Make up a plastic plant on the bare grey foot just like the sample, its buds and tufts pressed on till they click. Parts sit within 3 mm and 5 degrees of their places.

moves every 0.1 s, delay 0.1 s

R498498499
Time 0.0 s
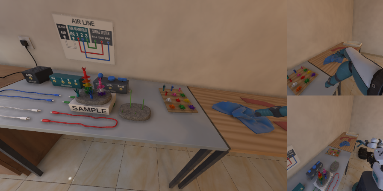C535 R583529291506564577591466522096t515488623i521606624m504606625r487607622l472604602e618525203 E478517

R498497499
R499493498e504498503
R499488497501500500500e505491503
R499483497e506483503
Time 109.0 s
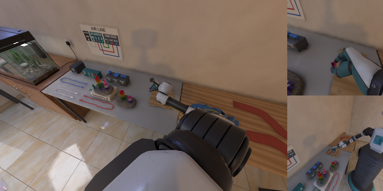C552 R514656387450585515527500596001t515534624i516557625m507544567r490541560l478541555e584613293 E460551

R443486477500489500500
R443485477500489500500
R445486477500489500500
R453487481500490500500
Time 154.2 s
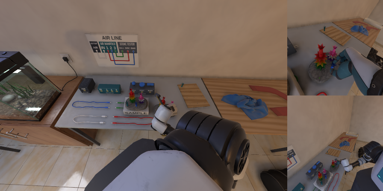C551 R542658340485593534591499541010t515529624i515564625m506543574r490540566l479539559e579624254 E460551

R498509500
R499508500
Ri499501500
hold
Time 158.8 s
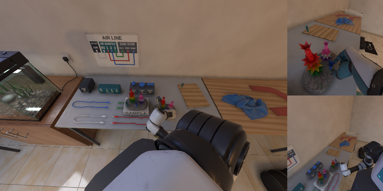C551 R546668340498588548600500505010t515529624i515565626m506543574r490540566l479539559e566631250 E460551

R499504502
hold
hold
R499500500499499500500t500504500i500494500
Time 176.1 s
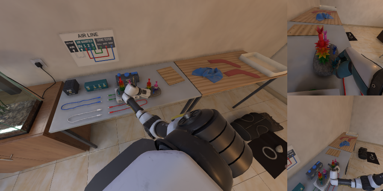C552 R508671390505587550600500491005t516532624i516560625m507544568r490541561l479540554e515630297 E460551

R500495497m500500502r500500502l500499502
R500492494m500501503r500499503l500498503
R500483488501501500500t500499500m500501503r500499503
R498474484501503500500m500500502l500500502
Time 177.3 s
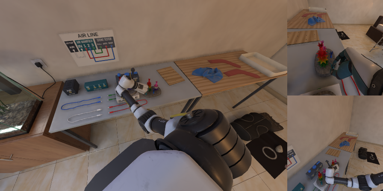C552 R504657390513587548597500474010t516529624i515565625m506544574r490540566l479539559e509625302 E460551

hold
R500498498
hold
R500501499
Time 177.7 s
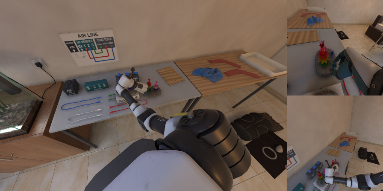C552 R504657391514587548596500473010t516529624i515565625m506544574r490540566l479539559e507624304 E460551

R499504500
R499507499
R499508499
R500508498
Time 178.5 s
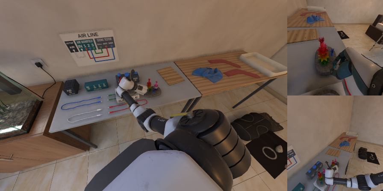C551 R504662391514586549596500473010t516529624i516563625m506544574r490540566l479539559e507624304 E460551

Ri499502500
Ri499503500
Ri499503501
R500502499i498503501
R499503499i498503501
R500507499i498504501
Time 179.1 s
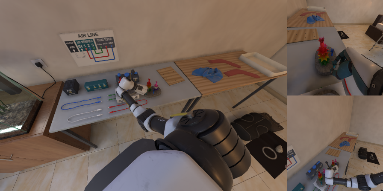C551 R504662391514586549596500473010t515529624i516563625m506544575r490540566l479539559e507624304 E460551

R500510499
R500512499
R499513498i498505501
R499514499
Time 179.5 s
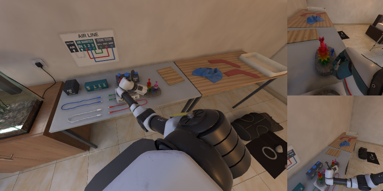C551 R504663392515586549596499473010t515529624i515563625m506544575r490540566l479539559e507624305 E460551

R499516499i498506501
Ri498506502
Ri497507502
R499515499498499502500
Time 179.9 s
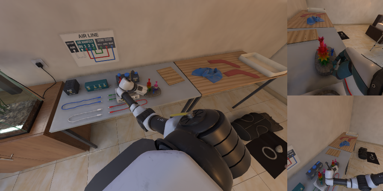C551 R504663393516585550596499472010t515529624i516563625m506544575r490540566l479539559e507624306 E460551

Ri497508502
hold
Ri496508502
Ri496509501
hold
Ri496509501
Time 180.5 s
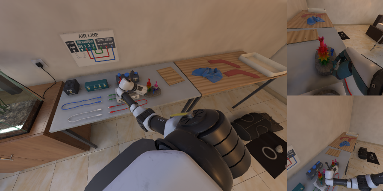C551 R503663392515585550596499473010t515529624i516563625m506544575r490540566l479539559e507624305 E460551

hold
R500510499i496509501
R500503499
R501499499i496510502
R501495499
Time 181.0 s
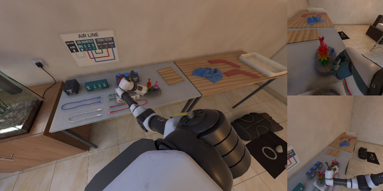C551 R503663392515586549596499473010t515529624i515564625m506544575r490540566l479539559e507624305 E460551

R501494499
hold
Ri497507500
Ri497506500
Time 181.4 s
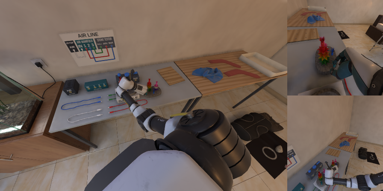C552 R503662391513587548596500473012t515529624i514567627m506544575r490540566l479539559e507624303 E460551

Ri497505500
R502495498
R502487498i497505500
R503481496500499499500
R506482488500497500500i498503499
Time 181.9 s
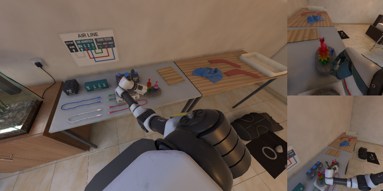C552 R503660391513587548596500473012t515529624i514567626m506544575r490540566l479539559e507624303 E460551

R508490480500494500500i500497499
R509497475500492500500i501495499
R509505478500492500500i501495500
R507518494500492500500
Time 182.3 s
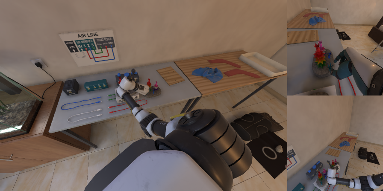C552 R506656385510587549598500480012t515529624i515568626m506544575r490540566l479539559e512629297 E460551

R504529510500493500500
R502532518500495499500
R501528517500497500500
R500519511501498500500
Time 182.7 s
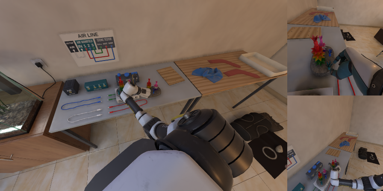C552 R508666387506587549599500489011t515529624i515565626m506544575r490540566l479539559e516631295 E460551

R500509505
R500502500
R500499499
hold
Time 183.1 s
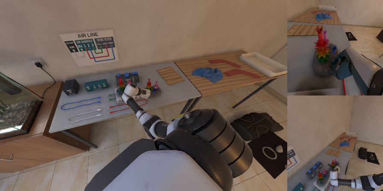C552 R508671390505586550600500491011t515529624i515565626m506544575r490540566l479539559e515630296 E460551

hold
R501499499500499500500t500501500i500497500
R501499499500498500500t499504500i500494500
R501499498500499500500i500494500
R500498498500501500500t500504500i501495499
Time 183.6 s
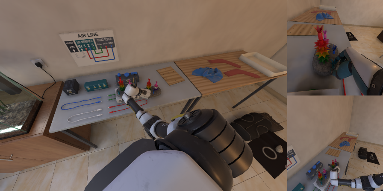C552 R508672390504586550600500492008t515530624i515562626m506544575r490540566l479539559e516630296 E460551

R500498499500502500500t500504500
Rt500504500i500499500
Rt500502499i500496499m500500499
Rt501502499i501494498m500500497r500501498l500501498
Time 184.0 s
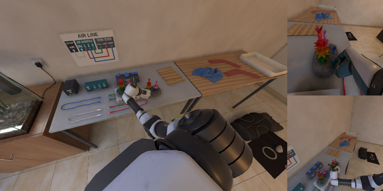C552 R508672390505587550600500491002t515534624i516559626m506544575r490540566l479539559e515630297 E460551

Rt501504499i501492498r500500497l500500497
R500497499i501494498m500500497
R499496499m500500497r499500497l500500498
R499495499i501495499m500500497l500501498
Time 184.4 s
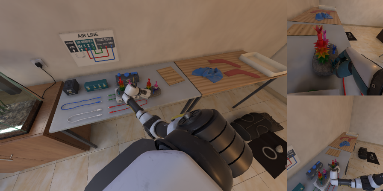C552 R508672390505587550600500491002t515534624i516557625m506544571r491540563l479539556e515630297 E460551

R499495499m500500497
R500494499r500501498
hold
hold
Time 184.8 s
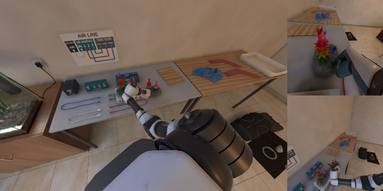C552 R508671390505587550600500491002t515534624i516558626m506544568r490541560l478540555e516630296 E460551

hold
R500498498500499500500t501503499i501496498
R500498498500498500500t500501500i500499500
Rt500499500i500501500
Rt500497500i499503500
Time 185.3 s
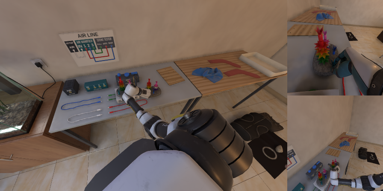C552 R508671390504587550600500492003t515533624i516558626m506544568r490541560l478540555e516630296 E460551

Rt500495500i499505500
Rt500491500i499511499m500500502r500500502l500500502
Rt500494500i499509500m500499504r500500503l500499504
Ri500505500r500500503
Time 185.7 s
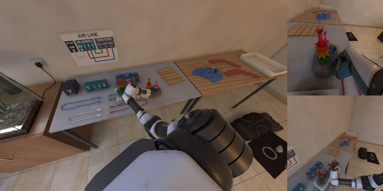C552 R508671390504587550600500492013t514527624i515566625m506544569r490541561l478540556e516631296 E460551

Ri500501500m500499503r500500502
R500496498t501492500i500508500m500500502r500500502l501500502
R499492495t501484500i500516500m500500502r500500502
R499483490500499500500
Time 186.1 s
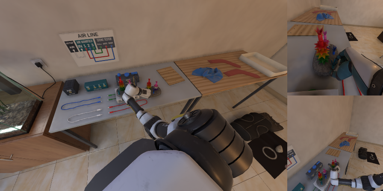C552 R508670389504587550600500492022t515521624i515573626m506543573r490541564l479539559e516631296 E460551

R500471482500496500500t500491500r500499501
R502460475501494500500r500499501
R503452468500492500500
R503451467500491500500
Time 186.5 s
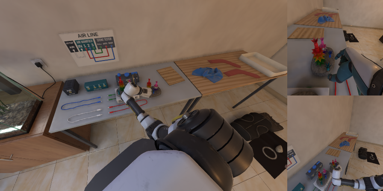C552 R508659382501586550600500498039t515509624i515584626m506543574r490540566l479539560e519633291 E460551

R503457472500492500500
R502468479500494500500
R501479487500496499500
R500488493500497499500
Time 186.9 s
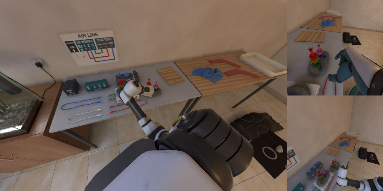C551 R509644373496586550600500508040t515509625i515584626m506543574r490540566l479539560e521636284 E460551

hold
hold
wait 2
R499498498
hold
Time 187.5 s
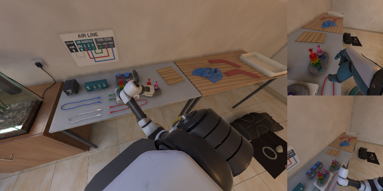C552 R509642372495587550599500510040t515509625i515584626m506543574r490540566l479539560e521636283 E460551

R498498499
hold
hold
R500499499
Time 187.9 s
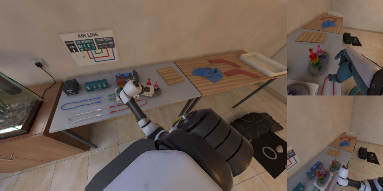C552 R509642372495587550599500510040t515509625i515584626m506543574r490540566l479539560e521636283 E460551

hold
hold
hold
hold
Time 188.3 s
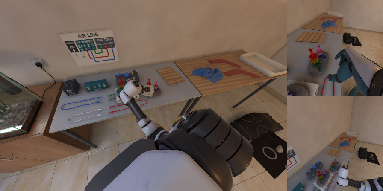C552 R509642372495587550599500510040t515509625i515584626m506543574r490540566l479539560e521636283 E460551

hold
hold
hold
hold
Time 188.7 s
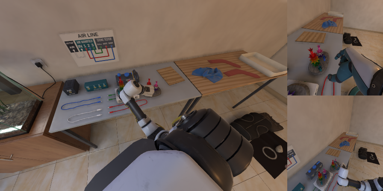C552 R509642372495587550599500510040t515509625i515584626m506543574r490540566l479539560e521636283 E460551

done
